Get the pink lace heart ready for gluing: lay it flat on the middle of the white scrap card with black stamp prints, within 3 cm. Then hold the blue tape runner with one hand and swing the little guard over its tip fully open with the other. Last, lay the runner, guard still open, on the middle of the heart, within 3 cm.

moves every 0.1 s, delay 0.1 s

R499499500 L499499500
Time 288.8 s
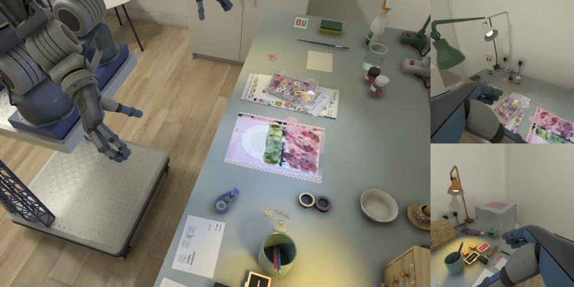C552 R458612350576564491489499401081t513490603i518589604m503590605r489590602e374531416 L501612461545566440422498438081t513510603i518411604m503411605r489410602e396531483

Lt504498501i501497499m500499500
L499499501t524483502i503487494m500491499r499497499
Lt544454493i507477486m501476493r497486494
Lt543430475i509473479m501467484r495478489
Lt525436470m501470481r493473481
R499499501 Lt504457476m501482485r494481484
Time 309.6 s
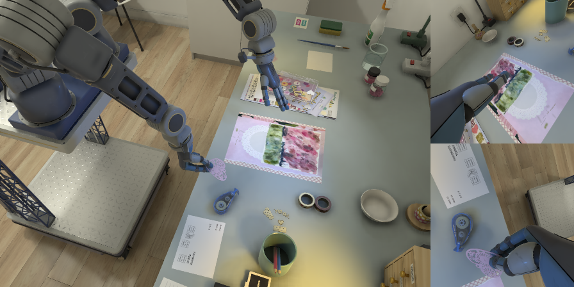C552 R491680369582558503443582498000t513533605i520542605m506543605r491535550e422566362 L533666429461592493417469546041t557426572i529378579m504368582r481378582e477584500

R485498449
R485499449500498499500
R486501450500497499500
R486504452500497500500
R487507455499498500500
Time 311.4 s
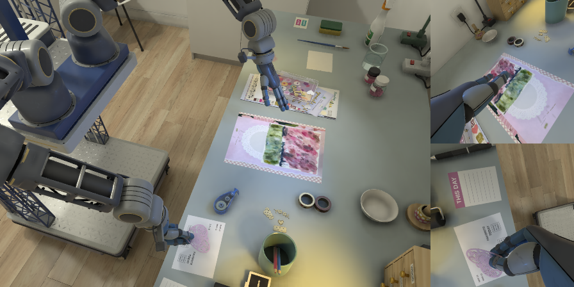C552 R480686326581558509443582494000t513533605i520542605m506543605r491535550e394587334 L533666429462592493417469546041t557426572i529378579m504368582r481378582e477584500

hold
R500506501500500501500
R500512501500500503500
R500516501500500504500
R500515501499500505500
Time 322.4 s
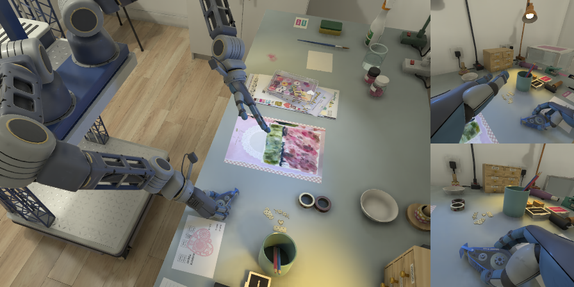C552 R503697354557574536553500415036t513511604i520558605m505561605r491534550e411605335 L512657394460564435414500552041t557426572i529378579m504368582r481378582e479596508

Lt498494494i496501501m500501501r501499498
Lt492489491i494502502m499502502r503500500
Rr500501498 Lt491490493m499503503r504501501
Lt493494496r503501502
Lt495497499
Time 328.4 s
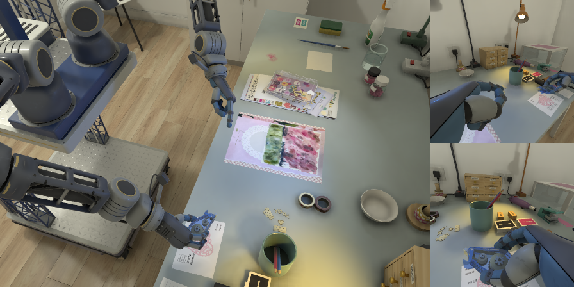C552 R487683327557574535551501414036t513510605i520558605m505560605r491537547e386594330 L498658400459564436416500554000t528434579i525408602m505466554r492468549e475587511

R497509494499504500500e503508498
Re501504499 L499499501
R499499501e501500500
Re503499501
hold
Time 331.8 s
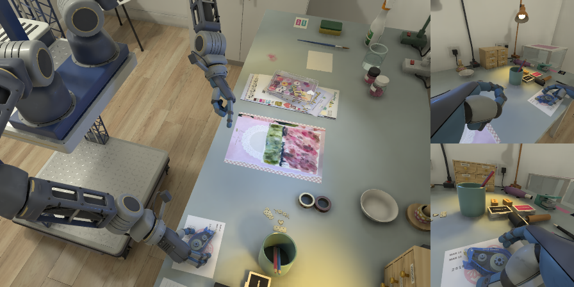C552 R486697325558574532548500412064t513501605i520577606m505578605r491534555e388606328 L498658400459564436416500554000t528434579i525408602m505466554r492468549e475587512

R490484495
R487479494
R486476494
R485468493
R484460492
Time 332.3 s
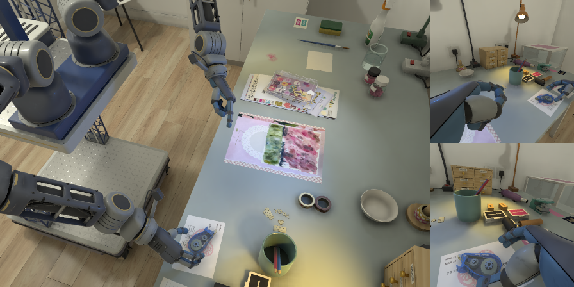C552 R482690323558575532548500412064t513501605i520577606m505578605r491534555e383599329 L498658400459564436416500554000t528434579i525408602m505466554r492468549e475587512

R484455492
R485456493
R488465494
R491475496
R495487498
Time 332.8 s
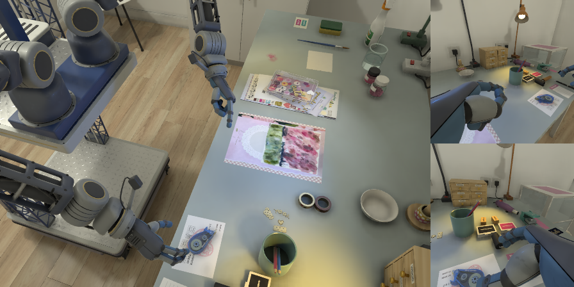C552 R474668318558575532548500412064t513501605i520577606m505578605r491534555e372580336 L498658400459564436416500554000t528434579i524408602m505466554r492468549e475587512

R498495500
hold
hold
hold
hold
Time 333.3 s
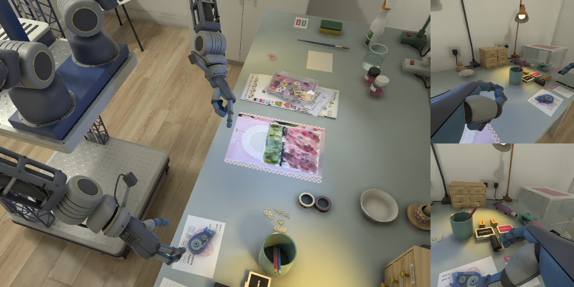C552 R473666318558574532548500412064t513501605i520577606m505578605r491534555e372579336 L498658400459564436416500554000t528434579i525408602m505466554r492468549e475587512

hold
hold
hold
hold
hold
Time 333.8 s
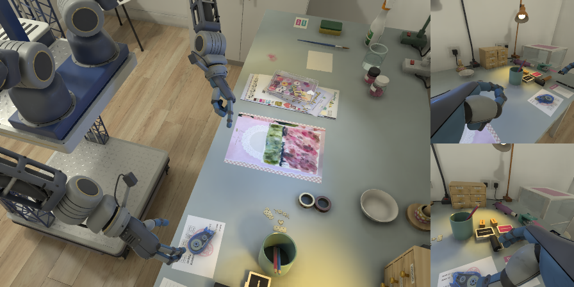C552 R473666318558574532548500412064t513501605i520577606m505578605r491534555e372579336 L498658400459564436416500554000t528434579i525408602m505466554r492468549e475587512

done
